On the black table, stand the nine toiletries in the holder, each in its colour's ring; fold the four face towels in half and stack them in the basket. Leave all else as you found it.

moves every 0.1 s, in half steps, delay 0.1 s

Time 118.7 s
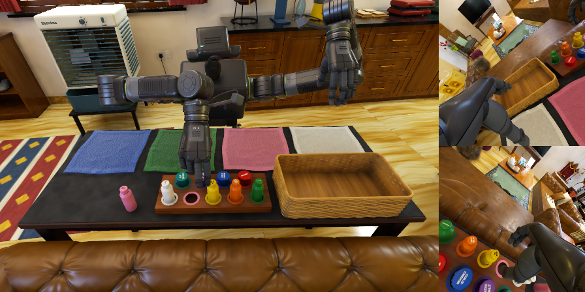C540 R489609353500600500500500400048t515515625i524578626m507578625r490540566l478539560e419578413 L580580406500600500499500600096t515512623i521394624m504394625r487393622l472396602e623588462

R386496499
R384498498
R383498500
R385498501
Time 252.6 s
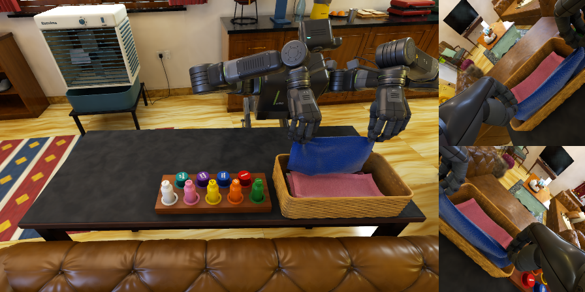C540 R561602380500600500517500402000t513547622i518558626m503558626r487550622l472552609e488581436 L610602381500600500518500598000t517455621i521440626m503444625r487449622l472447609e680583439

R500502482 L500502482
R500502478 L498502480
R501506476 L501506476498500500500
R501508474498500500500 L499508474496500500500
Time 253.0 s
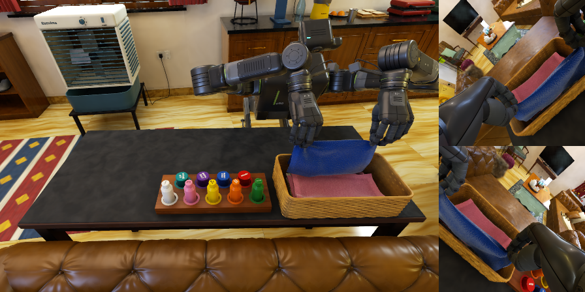C540 R561602377500600500517500402000t513547622i518558626m503558626r487550622l472552609e490581435 L610603377500600500518500598000t517455621i521440626m503444625r487449622l472447609e679584437

R501512476496500500500 L499512474494500499500
R501514476492500501500 L499516476492500499500
R500518480488498501500 L500518480490500501500
R500522482486498501500 L502520482488500501500
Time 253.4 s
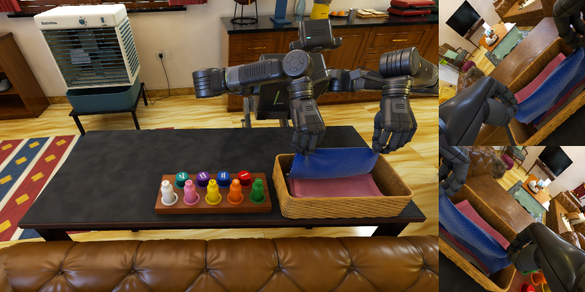C540 R561605371500600497517497402000t513547621i518558626m503558626r487550622l472552609e491583433 L610605371500600497518503598000t517455621i521439626m503444625r487449622l472447609e677586436

R500522484486498501500 L500520484486502501500
R500522482484500500500 L500522484484502500500e510512501
R500522482482500498500 L500522484482502500500e512516501
R500524484482498500500 L502522484482502500500e514520501
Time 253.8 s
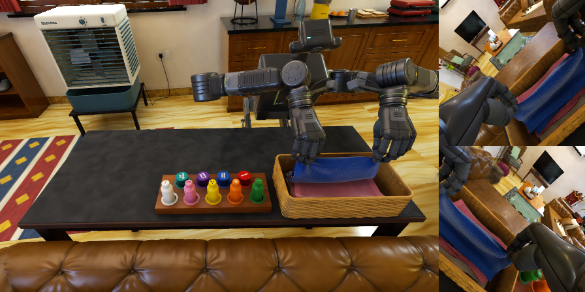C540 R561610367500599488519488402000t513547621i518558626m503559626r487550622l472552609e489586433 L610610367500599488519512598000t517455621i521439626m503444625r487449622l472447609e680589436

R499524486482498500500 L500524484482502500500
R500524484482498500500 L500524484482500500500i499523491
R500522484482498500500 L500524484482500500500
R500524484482498500500 L500524484482502500500
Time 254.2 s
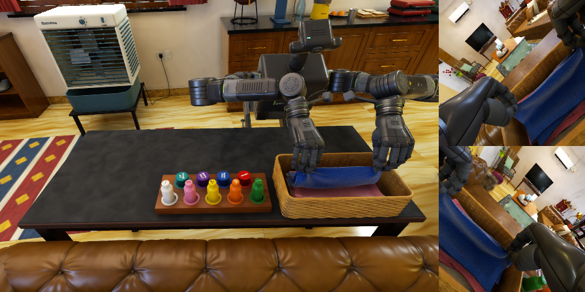C540 R561615362500597475519476405000t513547621i518558626m503559627r487550622l472552609e486590433 L610615363500597476519524595000t516455621i520439626m503444625r487449622l472447609e682592436

R500524484484500500500 L502524484482502498500m501509496
R500524484486500501500 L502524484484500498500r500501500
R500524484488498501500 L500524484488500501500
R500524484488498499500 L500524482490500501500t504474487
